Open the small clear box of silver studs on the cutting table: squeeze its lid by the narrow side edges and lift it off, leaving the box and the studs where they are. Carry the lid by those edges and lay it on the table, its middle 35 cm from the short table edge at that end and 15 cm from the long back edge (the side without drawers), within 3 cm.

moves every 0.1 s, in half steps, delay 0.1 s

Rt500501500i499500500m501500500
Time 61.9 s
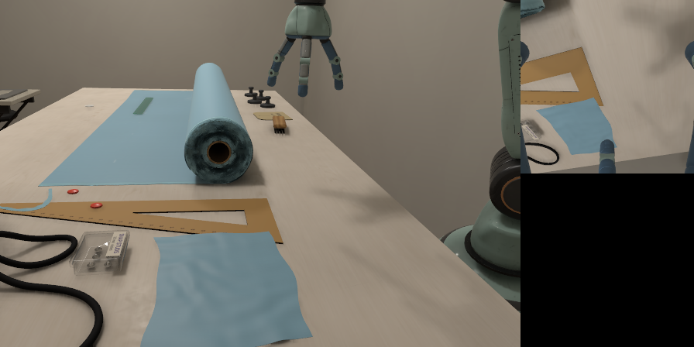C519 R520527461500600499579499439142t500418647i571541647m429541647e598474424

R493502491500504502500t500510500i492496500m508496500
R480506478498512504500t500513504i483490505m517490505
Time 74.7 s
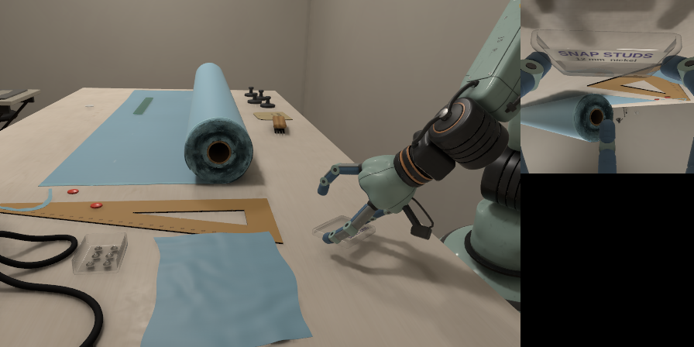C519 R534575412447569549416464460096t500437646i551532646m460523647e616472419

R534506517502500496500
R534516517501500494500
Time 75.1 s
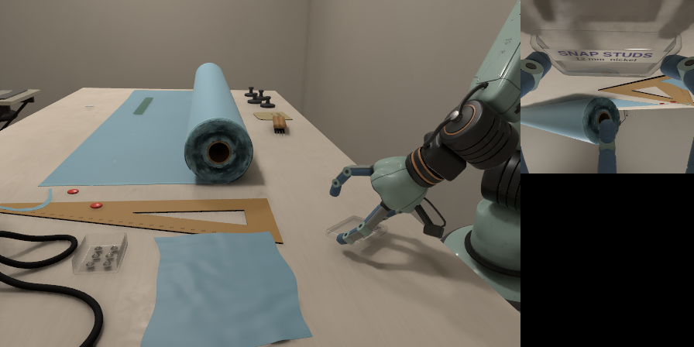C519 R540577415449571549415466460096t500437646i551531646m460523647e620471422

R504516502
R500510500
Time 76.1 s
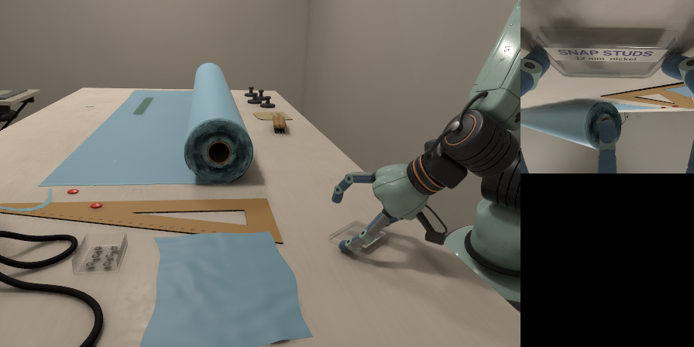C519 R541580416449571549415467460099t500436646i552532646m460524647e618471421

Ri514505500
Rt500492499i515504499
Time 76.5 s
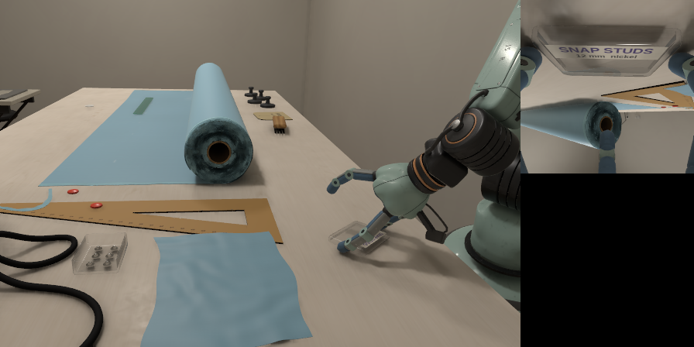C519 R541580416449571549415466460120t500429646i557537648m443533647e619471421

R500504500i515501497
R500496498t500496499
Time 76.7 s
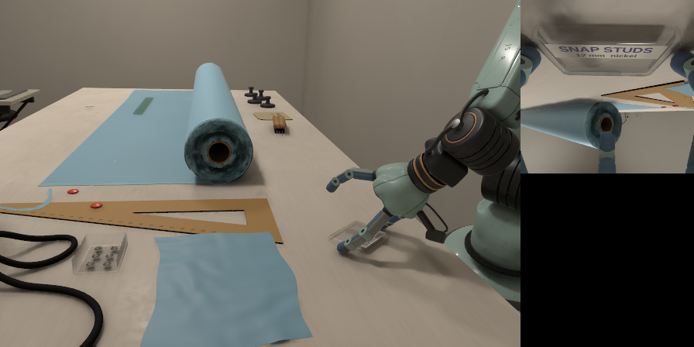C519 R541580416449571549415466460123t500428646i558538648m442533647e619471422

R502484496t500503501i504496499
R505472488t500506501i499496500
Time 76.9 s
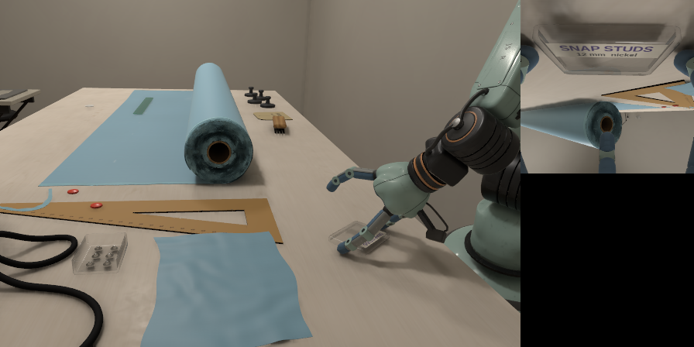C519 R542579416449571549415466460128t500426646i563539647m442533647e619471422

R510460479t500506501
R517454466i495499500
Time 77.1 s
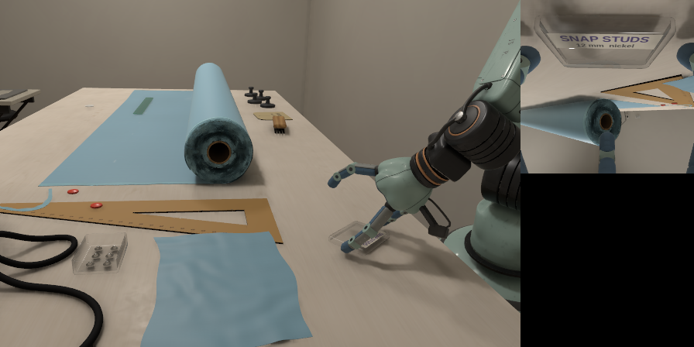C519 R542576414449571549415466460125t500429647i564536647m442533647e621471424

R522452454i496499500
R526458450t500499500i499500500m501500500
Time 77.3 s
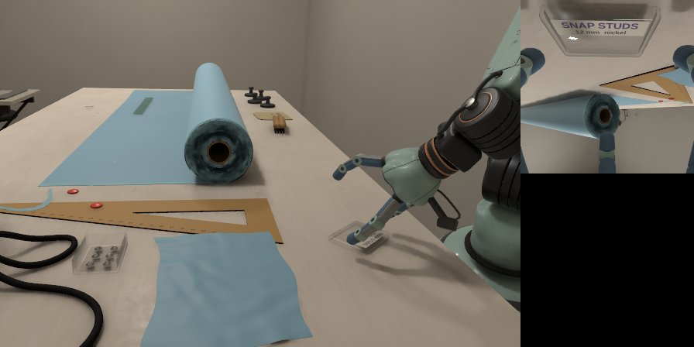C519 R544571411449571549415467460122t500432647i562535647m442533647e623471427

R526464451t500503501i495497501m506497501
R522472458t500499500i501500500m499500500
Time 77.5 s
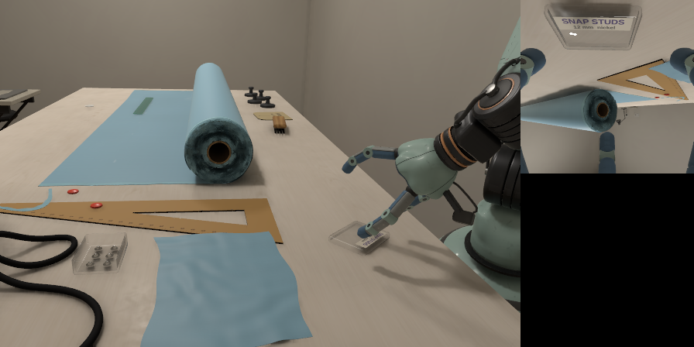C519 R547566405449571549415467460120t500432647i560535647m442533647e623470429

R517480466t500503500i495497500m503498500
R508490481t500500499i501500499m497502499
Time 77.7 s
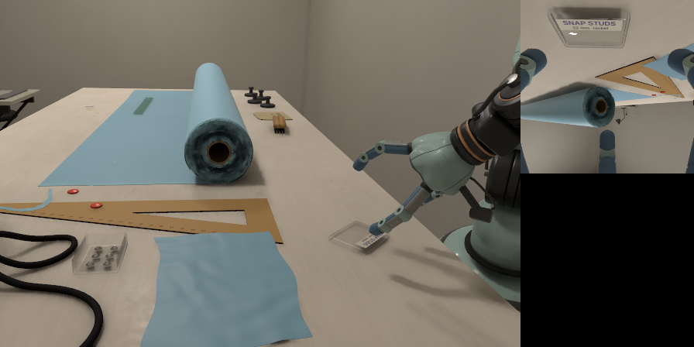C519 R550563401449571549415467460116t500433647i558534647m445532647e622470430

hold
hold
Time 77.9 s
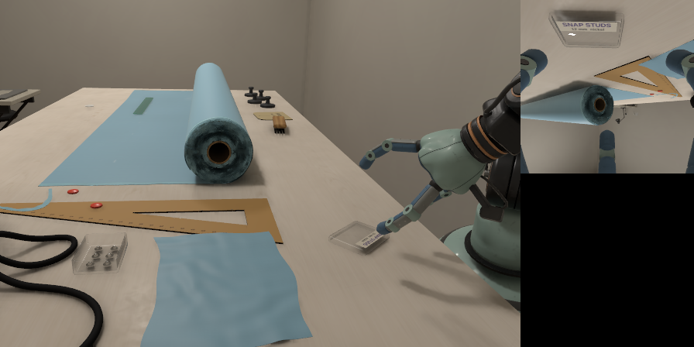C519 R551562398449571549415467460115t500434647i557533647m445532647e621471430

Ri501501500
hold
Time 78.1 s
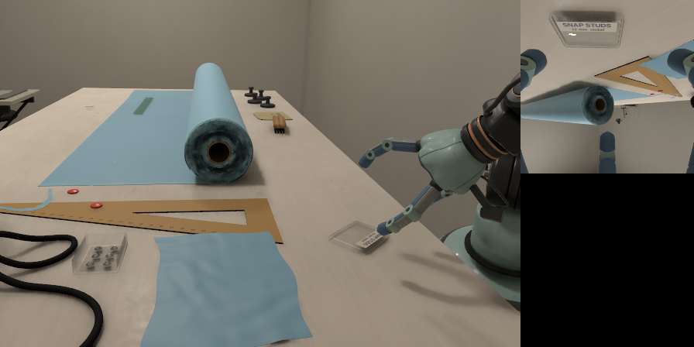C519 R551562398449571549415467460118t500433646i558533647m442534647e621471429

hold
hold
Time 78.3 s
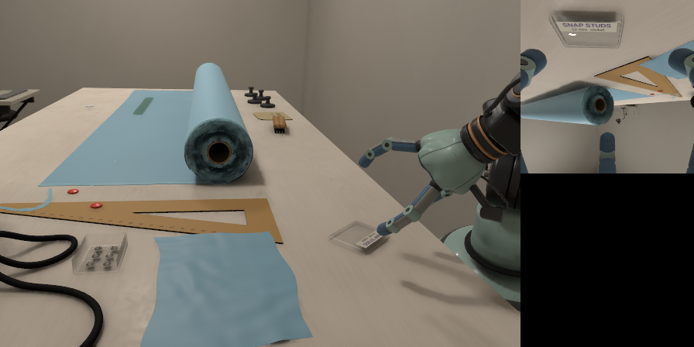C519 R551562398449571549415467460119t500433646i559534647m442534647e621471429

hold
hold
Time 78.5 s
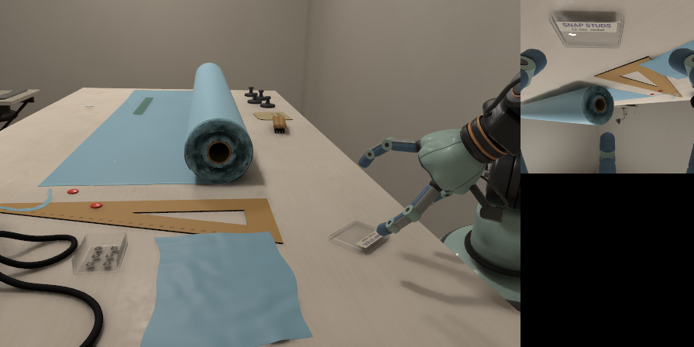C519 R551562398449571549415467460119t500433646i559534647m442534646e621471429

hold
hold
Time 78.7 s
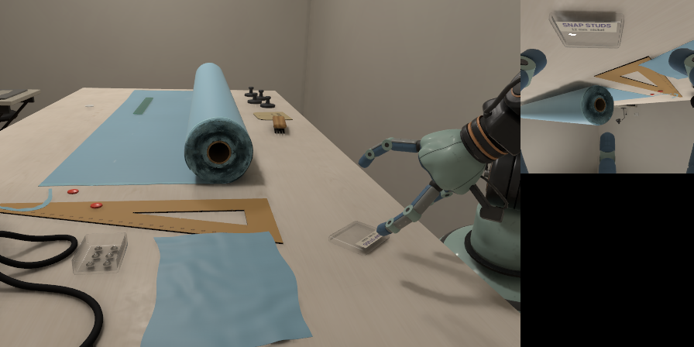C519 R551562398449571549415467460119t500433646i559534647m442534646e621471429

done
